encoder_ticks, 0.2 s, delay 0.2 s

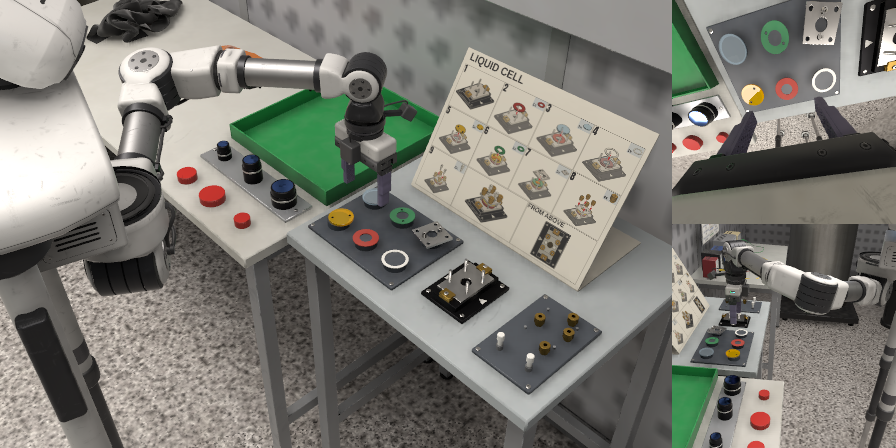R joints -73 101 84 110 78 92 127, 680 137 139, 0 1 -100, 26 -97 -1, 82. Torso joints 591. Base. Camera 188 -878 1006, 30 70 -64, 91 -42 -4
1214,3201,3007,3300,2930,3094,3498,82,591,0,0,2048

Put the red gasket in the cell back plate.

1215,3150,3083,3333,3007,3037,3470,64,591,0,0,2048
